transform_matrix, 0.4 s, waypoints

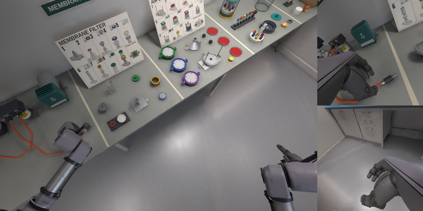R 396 -468 207, 70 3 -71, -39 -82 -41, 45, tips 15 17 124, 23 77 126, 5 77 125, -11 40 66, -27 38 59. L 291 469 57, 7 -2 -100, -37 -93 0, 26, tips 15 -26 124, 22 -68 125, 5 -67 125, -11 -40 66, -27 -38 59. Base. Camera 217 14 827, 38 9 -92, 24 -97 0
right matrix: 0.599 -0.386 0.701 0.396 -0.565 -0.825 0.028 -0.468 0.568 -0.413 -0.712 0.207; gripper: 0.045; thumb: 0.015 0.017 0.124; index: 0.023 0.077 0.126; middle: 0.005 0.077 0.125; ring: -0.011 0.040 0.066; little: -0.027 0.038 0.059
left matrix: 0.928 -0.366 0.066 0.291 -0.366 -0.930 -0.022 0.469 0.070 -0.003 -0.998 0.057; gripper: 0.026; thumb: 0.015 -0.026 0.124; index: 0.022 -0.068 0.125; middle: 0.005 -0.067 0.125; ring: -0.011 -0.040 0.066; little: -0.027 -0.038 0.059
base: 0.000 0.000 0.000

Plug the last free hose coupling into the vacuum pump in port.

right matrix: 0.600 -0.386 0.701 0.395 -0.565 -0.825 0.029 -0.468 0.567 -0.413 -0.712 0.207; thumb: 0.015 0.016 0.124; index: 0.024 0.078 0.125; middle: 0.005 0.078 0.125; ring: -0.012 0.040 0.066
left matrix: 0.923 -0.378 0.068 0.316 -0.377 -0.926 -0.031 0.459 0.075 0.003 -0.997 0.019; thumb: 0.015 -0.025 0.124; index: 0.023 -0.068 0.125; ring: -0.012 -0.040 0.066
